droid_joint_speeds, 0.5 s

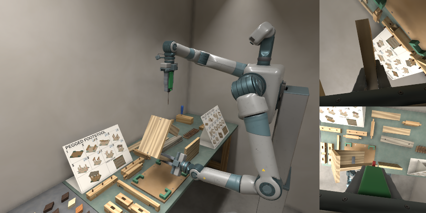R joints 104 -7 -79 74 101 -101 85, 549 174 571, 0 1 -100, -2 -100 -1, 42. L joints -27 11 4 109 9 8 -122, 496 338 178, 100 0 0, 0 57 -82, 18. Torso joints 930. Base. Camera -95 1143 823, 56 -77 -31, -80 -59 1

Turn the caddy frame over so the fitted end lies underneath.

[0.00, 0.00, 0.00, 0.00, 0.00, 0.00, 0.00, 0.75, 0.00, -0.07, -0.06, 0.06, 0.25, -0.04, 0.33, 1.00, 0.000, 0.000, 0.000, 0.000]
